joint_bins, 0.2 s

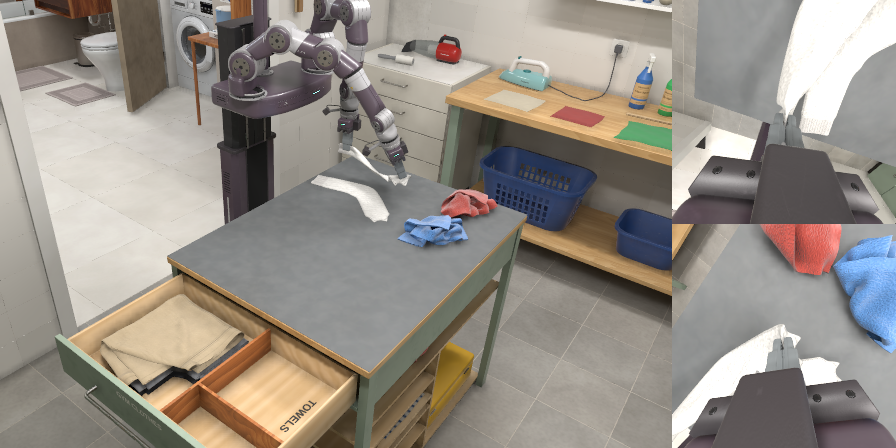R joints -22 52 40 51 34 19 -57, 557 60 964, 26 30 -92, 76 -65 0, 3. L joints -19 23 51 113 1 -8 30, 274 117 962, 0 0 -100, 22 -98 0, 5. Torso joints 881. Base. Camera 1505 -1593 1911, -51 68 -52, 79 62 4

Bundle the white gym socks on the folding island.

132 129 136 125 134 126 116 0 116 137 131 120 128 124 140 18 128 128 128 128
